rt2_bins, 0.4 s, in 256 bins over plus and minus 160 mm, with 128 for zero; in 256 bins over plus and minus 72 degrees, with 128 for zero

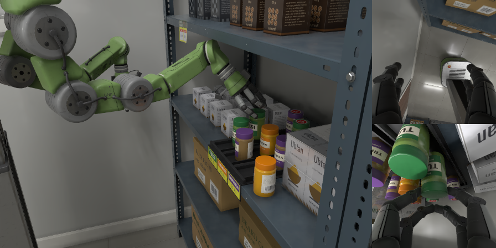R 694 -234 127, 46 -52 -72, 75 67 0, 44, tips 19 -29 146, 18 31 146, -18 5 139, -18 -5 139. L 414 347 37, 0 0 -100, 0 -100 0, 126, tips 18 74 147, 18 -74 147, -18 -74 147, -18 74 147. Base. Camera 8 -985 496, 44 81 -39, 87 -49 -4

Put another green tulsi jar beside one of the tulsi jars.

0 126 128 112 128 128 128 170 128 95 143 128 172 153 128 148 141 128 109 141 128 128 128 128 128 128 0 128 128 128 128 128 128 128 128 128 128 128 128 128 128 128
